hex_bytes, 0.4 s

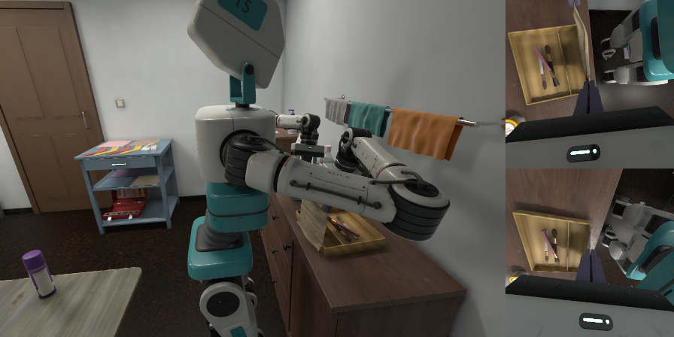R 242 406 707, -17 96 22, -96 -12 -23, 2. L 203 407 900, -11 95 -30, -97 -17 -16, 2. Base. Camera 588, -1 35 94, 100 2 0

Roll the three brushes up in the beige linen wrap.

8446AB8E48C5816800FFF7B36AB8D48C47EE806FFF800800800
